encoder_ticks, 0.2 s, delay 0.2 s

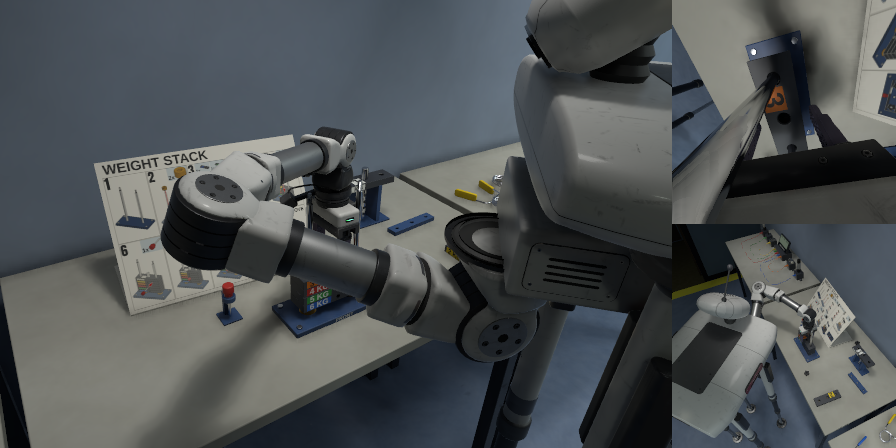R joints -21 110 84 127 69 84 -153, 501 -256 118, -2 4 -100, 74 -67 -4, 68. Torso joints 619. Base. Camera 329 540 652, 18 -85 -49, -97 -22 4
1804,3297,3005,3491,2833,3009,311,68,619,0,0,2048

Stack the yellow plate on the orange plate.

1757,3328,2896,3520,2745,3057,298,68,620,0,0,2048
